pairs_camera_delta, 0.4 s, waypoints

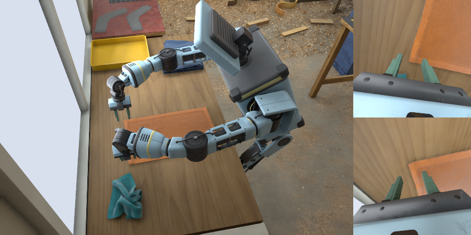R -288 1 1532, 7 80 60, 97 -19 14, 49. L -232 192 1362, -3 49 87, 97 -19 14, 49. Base. Camera 1198, 0 -66 -75

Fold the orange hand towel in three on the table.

R: position x=+5 y=+14 z=+20 rotation rx=+0.5 ry=+1.7 rz=-0.3 | L: position x=+1 y=+17 z=+18 rotation rx=+0.2 ry=+1.4 rz=-0.2 | base forward=+0 left=+0 turn_left=+0.0
